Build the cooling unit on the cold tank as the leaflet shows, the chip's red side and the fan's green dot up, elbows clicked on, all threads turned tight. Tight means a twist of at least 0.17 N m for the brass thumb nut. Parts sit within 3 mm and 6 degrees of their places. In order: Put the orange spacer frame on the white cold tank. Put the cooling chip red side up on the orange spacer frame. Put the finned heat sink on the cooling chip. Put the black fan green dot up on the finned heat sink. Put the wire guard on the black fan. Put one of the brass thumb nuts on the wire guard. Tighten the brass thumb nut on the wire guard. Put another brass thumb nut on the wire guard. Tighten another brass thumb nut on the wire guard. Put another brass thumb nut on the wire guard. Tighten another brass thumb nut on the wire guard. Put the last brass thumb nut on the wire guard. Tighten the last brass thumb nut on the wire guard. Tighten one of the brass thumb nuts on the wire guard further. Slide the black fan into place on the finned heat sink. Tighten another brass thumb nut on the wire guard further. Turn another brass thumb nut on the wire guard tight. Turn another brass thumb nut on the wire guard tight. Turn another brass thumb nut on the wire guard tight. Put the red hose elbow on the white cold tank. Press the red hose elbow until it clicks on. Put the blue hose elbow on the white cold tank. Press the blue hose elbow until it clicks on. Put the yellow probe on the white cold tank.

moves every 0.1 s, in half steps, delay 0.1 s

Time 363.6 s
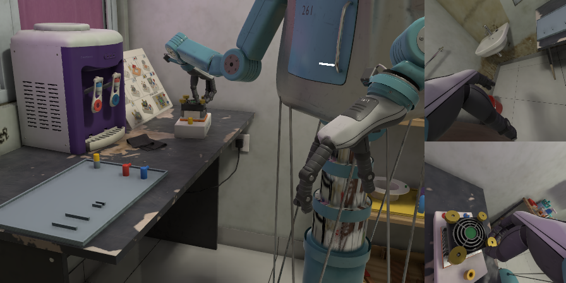C518 R492580625500600500585500553017t516530624i524563625m507562624e522540559 L546560385500600500590500544096t515512623i521394624m504394625e640511390

R501500502500498500500t501505499i499497499m500499500
R499500503500496500500t500499500i500501500m500501500
R499500503500488500500t500499500
R499500503500478500500t500499500i500502500m500502500
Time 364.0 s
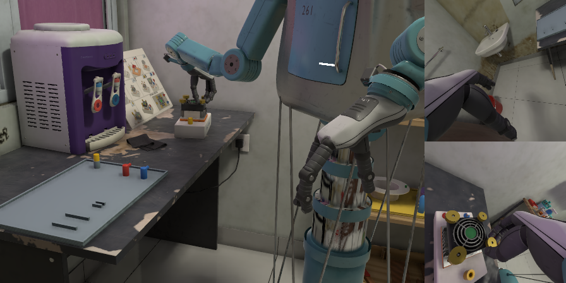C518 R492580625500600500584500554019t516529624i524563625m506563625e522540559 L546560385500600500590500544096t515512623i521394624m504394625e640511390

R501500502500456500500t500498500i500503500m500503500
R500500500500430500500
R500500500500410500500
R500498500500396500500
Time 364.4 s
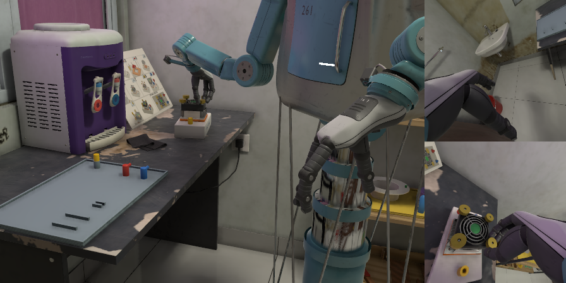C518 R492580625500600500557500582024t516527624i524566626m507566625e531543558 L545560385500600500590500544096t515512623i521394624m504394625e640511390

R500498500500390500500i500501500e625506524
R500500500501388502500m500501501
R500500500501388502500
R501500502498388501500
